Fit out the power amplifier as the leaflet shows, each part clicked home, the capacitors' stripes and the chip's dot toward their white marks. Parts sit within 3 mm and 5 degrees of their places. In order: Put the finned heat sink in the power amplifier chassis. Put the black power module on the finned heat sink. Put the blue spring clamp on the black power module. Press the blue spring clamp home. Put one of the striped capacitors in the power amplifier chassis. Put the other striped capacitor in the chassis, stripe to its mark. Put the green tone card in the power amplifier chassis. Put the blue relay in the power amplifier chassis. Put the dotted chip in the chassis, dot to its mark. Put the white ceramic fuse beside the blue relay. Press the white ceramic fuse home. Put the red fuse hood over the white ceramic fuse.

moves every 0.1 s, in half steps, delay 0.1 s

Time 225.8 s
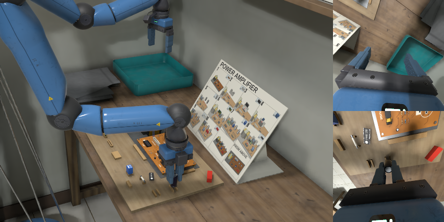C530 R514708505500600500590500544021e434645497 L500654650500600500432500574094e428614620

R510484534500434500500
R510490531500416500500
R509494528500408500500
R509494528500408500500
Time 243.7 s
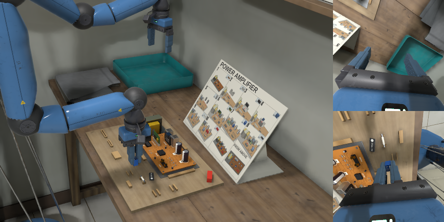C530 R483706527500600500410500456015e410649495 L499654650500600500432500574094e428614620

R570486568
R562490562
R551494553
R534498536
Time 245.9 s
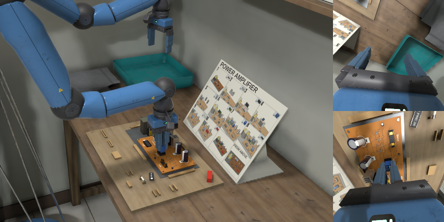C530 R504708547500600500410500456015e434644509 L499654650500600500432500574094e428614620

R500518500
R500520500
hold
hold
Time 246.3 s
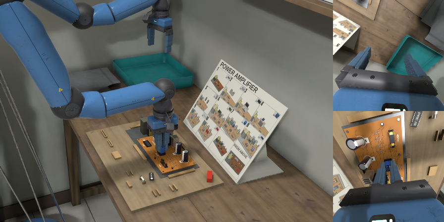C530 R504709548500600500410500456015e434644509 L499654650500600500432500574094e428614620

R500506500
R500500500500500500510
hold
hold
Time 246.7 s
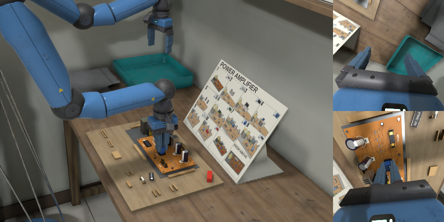C530 R504709548500600500410500456015e434644509 L500654650500600500432500574094e428614620

hold
hold
hold
hold
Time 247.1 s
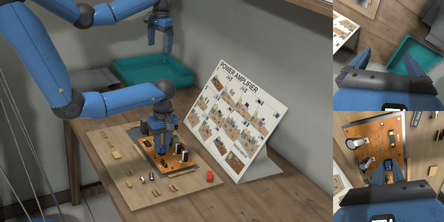C530 R504709548500600500410500456025e434644509 L499654650500600500432500574094e428614620

R500480500
R499462497500500500497
R494464484500504500500
R488478468500508500500
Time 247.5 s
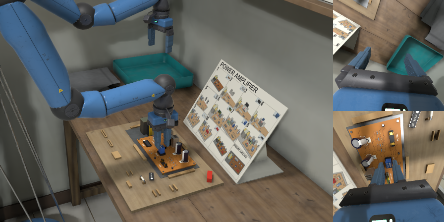C530 R504704547501600500410501456025e434644509 L500654650500600500432500574094e428614620

R484496445500516500500
R481510426499526502500
R478520419499532502500
R478524419500532500500
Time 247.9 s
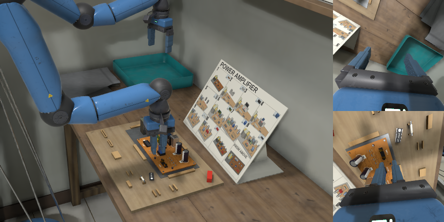C530 R500704534500600500404500471022e428647503 L499654650500600500432500574094e428614620

R480526427500528500500
R483526440500522500500
R489522460498512499500
R495514479498504499500
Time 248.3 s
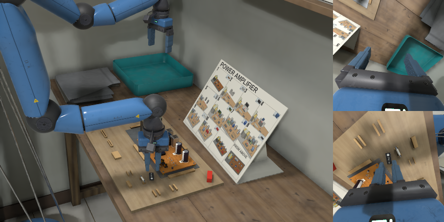C530 R496710519500600501400500490022e419649498 L499654650500600500432500574094e428614620

R498508492
R500504500
R501504503
R501504503
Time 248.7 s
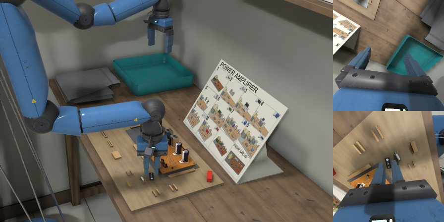C530 R496712517500600500400500491022e418649497 L500654650500600500432500574094e428614620

hold
hold
R500510500500502500500
R500518500
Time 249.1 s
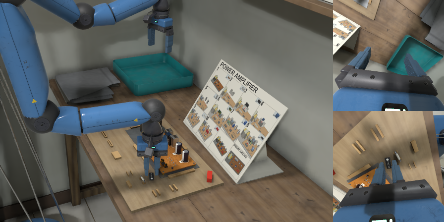C530 R496712518500600500400500491022e418649497 L500654650500600500432500574094e428614620

R500516500
R500512500
hold
hold
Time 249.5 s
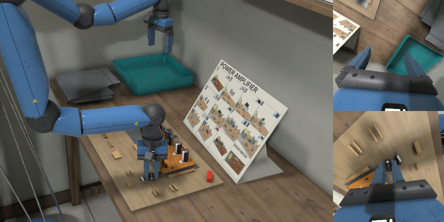C530 R496716518500600500400500492022e419649497 L500654650500600500432500574094e428614620

R500500500500500500478
hold
hold
hold
hold
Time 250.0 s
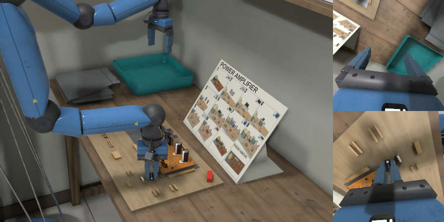C530 R496716518500600500400500492016e419649497 L500654650500600500432500574094e428614620

hold
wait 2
R500492500
R499484502500504500500
R496472517500524500500
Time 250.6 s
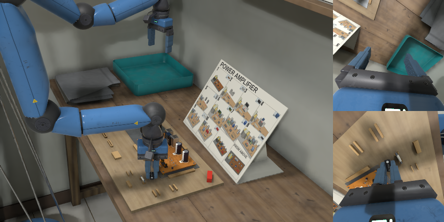C530 R496715518500600500400500492015e419649497 L500654650500600500432500574094e428614620

R496462534500546500500
R495468543500568500500
R494482544500586500500
R496490544502592501500
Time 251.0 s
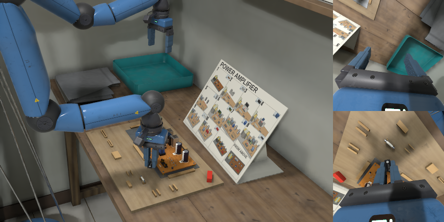C530 R495708525501600499406501534015e419649498 L499654650500600500432500574094e428614620

R496492544502592501500
R494494544500594500500
R494496544500594500500
R495496543501594498500
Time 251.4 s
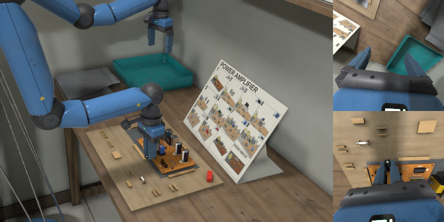C530 R494707535500600499452501587015e421648501 L500654650500600500432500574094e428614620

R495496543501594498500
R494496544502594501500
R494496544502594501500
R496498544501594498500
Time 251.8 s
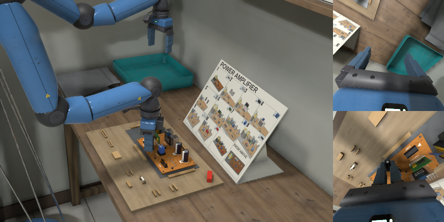C530 R493706545500600499522501598015e424647504 L499654650500600500432500574094e428614620

R495498545501592498500
R493500549500590500500
R493500551500584500500
R494504544502556501500
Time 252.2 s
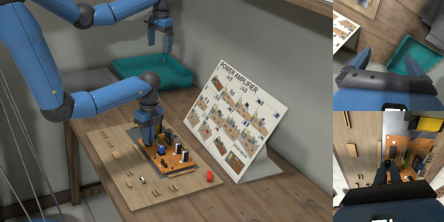C530 R492706556500600499580500560015e427646508 L500654650500600500432500574094e428614620

R496508531503526499500
R497508515501510498500
R499504504
R500502500
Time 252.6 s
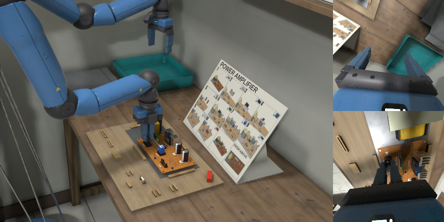C530 R491708561500600500590500543015e429645511 L500654650500600500432500574094e428614620

R500504500
R500504500
hold
hold
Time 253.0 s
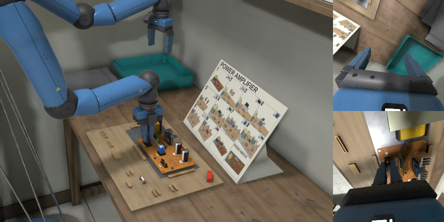C530 R491708562500600500590500544015e429645511 L500654650500600500432500574094e428614620

R499506497
R499510497
R500510500
R500510500
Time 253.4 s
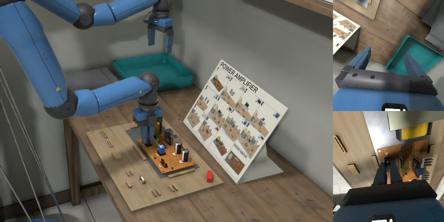C530 R491710561500600500590500544015e429645511 L500654650500600500432500574094e428614620

R500510500
R500510500
R500510500
R498512499
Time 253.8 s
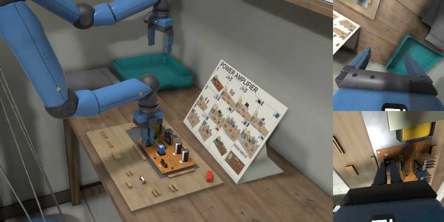C530 R491712561500600500590500544015e429645511 L499654650500600500432500574094e428614620

R498516499
R498520499
hold
hold
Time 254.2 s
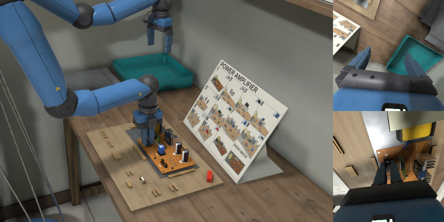C530 R491712561501600500590499544015e429645512 L499654650500600500432500574094e428614620

R500510500
R500502500499500502510
R500500500
hold
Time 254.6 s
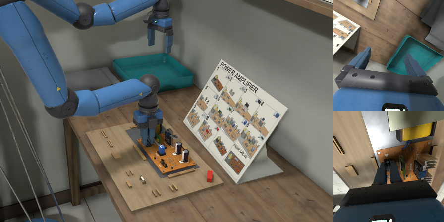C530 R491712561500600500590500544015e429645512 L499654650500600500432500574094e428614620

hold
hold
hold
hold
hold
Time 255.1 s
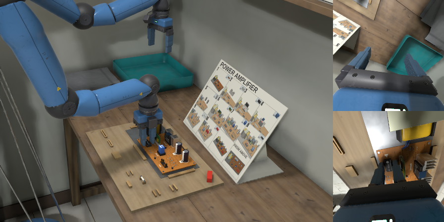C530 R491712562500600500590500544025e429645512 L499654650500600500432500574094e428614620

R498484499
R498472496500498500519
R498476482500494500500
R499484463500484500500
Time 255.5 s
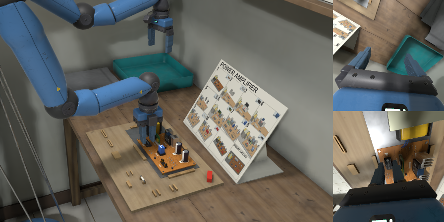C530 R491709561500600500590500544025e429645511 L500654650500600500432500574094e428614620

R498492443500460500500
R496500429500434500500
R495504423500420500500
R495504423500416500500
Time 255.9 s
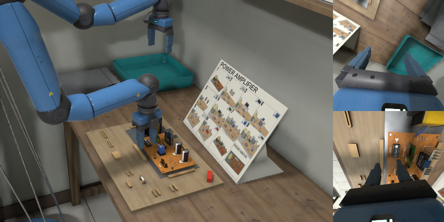C530 R490707549500600500572500569044e424647505 L500654650500600500432500574094e428614620

R495506426500414500500
R497506427497414501500
R498506426497414501500
R496506424500416500500
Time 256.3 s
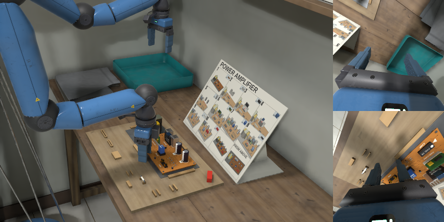C530 R490708533500600500515500599044e417649499 L499654650500600500432500574094e428614620

R494506428500428500500
R497504434498444499500
R499504453498468499500
R499502473498488499500
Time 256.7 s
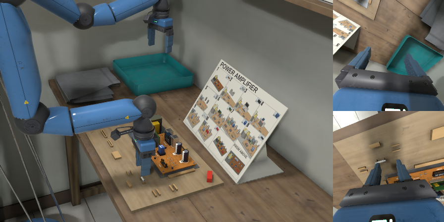C530 R489710517500600500461500592044e411649495 L500654650500600500432500574094e428614620

R499500487
hold
R501502498
R503506499
